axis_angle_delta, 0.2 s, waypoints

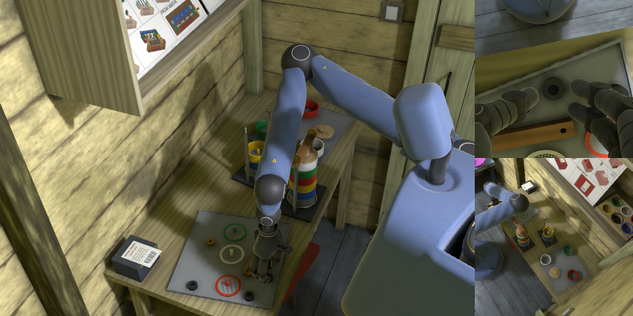R 439 167 60, 0 1 -100, -9 100 1, 35, tips 0 -30 177, 15 28 178, -15 28 178. Base. Camera -271 932 1432, 56 -52 -65, -71 -70 -5

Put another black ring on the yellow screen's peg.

position: 0.1 0.0 -0.1; thumb: 0.0 0.0 0.0; index: 0.0 0.0 0.0; middle: 0.0 0.0 0.0
base: 0.0 0.0 0.0
